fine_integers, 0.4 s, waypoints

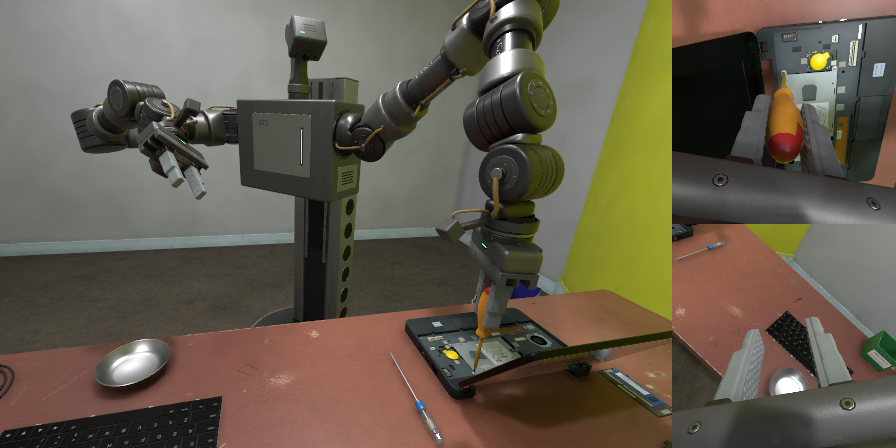R 521 132 274, 33 83 -46, 82 -1 57, 36. L 376 607 130, 0 0 -100, -89 -45 0, 25. Camera 835 606 389, -82 -48 -32, -52 85 5
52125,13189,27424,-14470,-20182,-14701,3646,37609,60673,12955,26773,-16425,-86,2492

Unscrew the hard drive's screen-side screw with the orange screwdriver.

52148,13332,27372,-14423,-20113,-14737,3646,37595,60753,12611,31305,-2629,-37,0
